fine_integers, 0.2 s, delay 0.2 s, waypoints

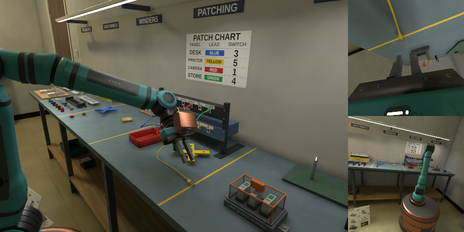R 156 -619 911, -53 -43 -73, 60 -80 4, 21. Base. Camera -508 -619 1284, 95 7 -31, 7 -100 0
15582,-61896,91120,25657,8368,-9869,2060,0,0,0

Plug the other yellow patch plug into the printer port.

14585,-61968,85120,25099,7020,-9585,2127,-88,-35,1
